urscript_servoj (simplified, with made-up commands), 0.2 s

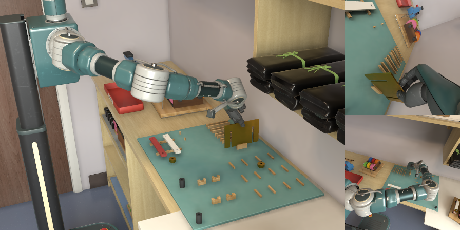R joints 80 60 -99 75 132 -42 -110, 629 -285 112, 50 -1 -87, -1 100 -2, 0, tips 15 39 123, 22 53 125, 5 53 125, -10 42 56, -22 42 51. Torso joints 711. Base. Camera -57 -1569 833, 28 86 -43, 94 -33 -4
servoj([1.3988, 1.0415, -1.7350, 1.3170, 2.3078, -0.7380, -1.9201])
rq_move(255)
set_thumb([0.015, 0.039, 0.123])
set_index([0.022, 0.053, 0.125])
set_middle([0.005, 0.053, 0.125])
set_ring([-0.010, 0.042, 0.056])
set_little([-0.022, 0.042, 0.051])
set_torso([0.711])
set_base([0.000, 0.000, 0.0000])

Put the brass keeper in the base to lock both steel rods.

servoj([1.4878, 1.0718, -1.7478, 1.3730, 2.2639, -0.7804, -1.8296])
set_thumb([0.017, 0.060, 0.115])
set_index([0.021, 0.042, 0.121])
set_middle([0.005, 0.044, 0.120])
set_ring([-0.010, 0.043, 0.056])
set_little([-0.021, 0.042, 0.051])
set_base([0.000, 0.000, 0.0002])
